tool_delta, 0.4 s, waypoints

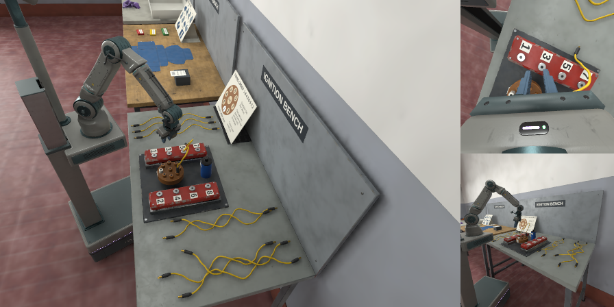R -244 1006 1082, -23 94 25, 71 -1 71, 24. Base. Camera 1210, 6 71 71, 100 -9 0

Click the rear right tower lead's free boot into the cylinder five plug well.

R517556522523483414500
